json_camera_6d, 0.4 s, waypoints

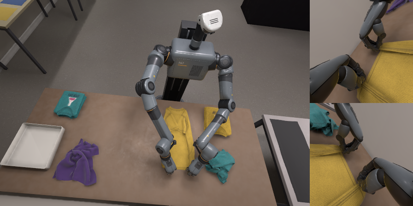R 97 425 969, -7 50 86, 47 78 -41, 0, tips 17 48 119, 24 55 124, 6 54 123, -13 52 121. L 231 436 974, -10 48 87, 59 -68 44, 0, tips 17 -48 119, 24 -55 124, 6 -57 124, -13 -51 121. Base. Camera 1085, 7 -49 -87
{"right": {"position": [0.097, 0.425, 0.969], "rotation": [0.882, -0.375, 0.285, 0.467, 0.781, -0.415], "gripper": 0.000, "thumb": [0.017, 0.048, 0.119], "index": [0.024, 0.055, 0.124], "middle": [0.006, 0.054, 0.123], "ring": [-0.013, 0.052, 0.121]}, "left": {"position": [0.231, 0.436, 0.974], "rotation": [-0.803, -0.556, 0.217, 0.589, -0.678, 0.441], "gripper": 0.000, "thumb": [0.017, -0.048, 0.119], "index": [0.024, -0.055, 0.124], "middle": [0.006, -0.057, 0.124], "ring": [-0.013, -0.051, 0.121]}, "base": [0.000, 0.000, 0.000]}

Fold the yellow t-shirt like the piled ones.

{"right": {"position": [0.105, 0.426, 0.969], "rotation": [0.882, -0.375, 0.285, 0.466, 0.782, -0.415], "gripper": 0.000, "thumb": [0.020, 0.064, 0.111], "index": [0.023, 0.042, 0.118], "middle": [0.006, 0.050, 0.121], "ring": [-0.013, 0.053, 0.121]}, "left": {"position": [0.233, 0.436, 0.974], "rotation": [-0.801, -0.558, 0.218, 0.591, -0.676, 0.440], "gripper": 0.000, "thumb": [0.020, -0.064, 0.112], "index": [0.023, -0.041, 0.118], "middle": [0.006, -0.050, 0.121], "ring": [-0.013, -0.052, 0.120]}, "base": [0.000, 0.000, 0.000]}
